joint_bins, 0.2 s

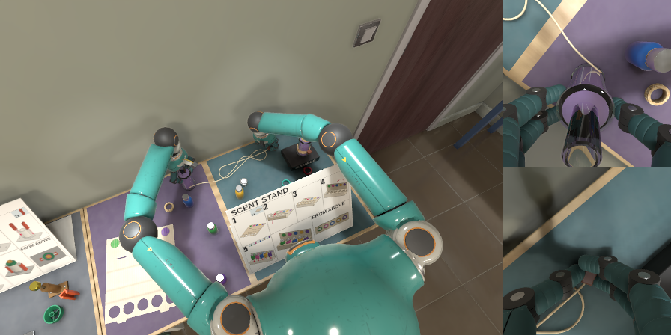R joints 118 23 -123 49 116 -68 168, 647 -119 21, 11 -26 -96, -58 -80 15, 0, tips 0 -11 144, 12 0 143, -12 12 147. L joints 97 55 -69 67 -90 91 165, 615 252 93, -1 1 -100, -67 74 1, 41, tips 0 29 145, 12 -28 146, -12 -28 147. Torso joints 435. Base. Camera 51 173 1022, 46 -16 -87, -38 -92 -3

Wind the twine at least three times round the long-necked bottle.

131 131 130 130 128 125 128 0 128 128 128 128 128 128 128 128 128 128 128 128 128 128 128 128 52 128 128 128 128 128 128 128 128 128 128 128 128 128
